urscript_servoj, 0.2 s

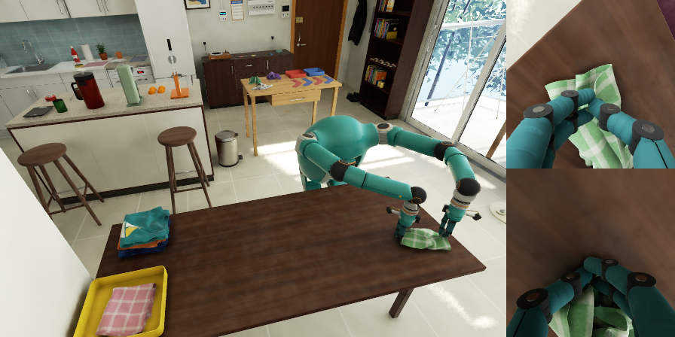R joints 129 27 -90 54 106 -84 -84, 613 32 18, -1 1 -100, -75 67 2, 0, tips 0 -7 146, 12 1 146, -12 8 147. L joints 122 53 -78 61 -82 85 -7, 684 178 63, 9 -9 -99, 74 -66 13, 0, tips 0 6 146, 12 -3 147, -12 -3 147. Torso joints 315. Base. Camera 1253 -731 959, -81 14 -58, 20 98 -5
servoj([2.2515, 0.4635, -1.5734, 0.9470, 1.8448, -1.4593, -1.4701]) # right
rq_move(255) # right
set_thumb([0.000, -0.007, 0.146]) # right
set_index([0.012, 0.001, 0.146]) # right
set_middle([-0.012, 0.008, 0.147]) # right
servoj([2.1240, 0.9228, -1.3634, 1.0574, -1.4319, 1.4909, -0.1221]) # left
rq_move(255) # left
set_thumb([0.000, 0.006, 0.146]) # left
set_index([0.012, -0.003, 0.147]) # left
set_middle([-0.012, -0.003, 0.147]) # left
set_torso([0.315])
set_base([0.000, 0.000, 0.0000])

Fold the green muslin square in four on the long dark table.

servoj([2.2737, 0.4890, -1.5763, 1.0086, 1.8150, -1.4507, -1.4620]) # right
set_thumb([0.000, 0.005, 0.140]) # right
set_index([0.012, -0.006, 0.142]) # right
set_middle([-0.012, -0.002, 0.143]) # right
servoj([2.1245, 0.9239, -1.3632, 1.0594, -1.4317, 1.4911, -0.1210]) # left
set_thumb([0.000, -0.009, 0.138]) # left
set_index([0.012, 0.009, 0.141]) # left
set_middle([-0.012, 0.009, 0.142]) # left
set_base([0.000, 0.000, 0.0001])
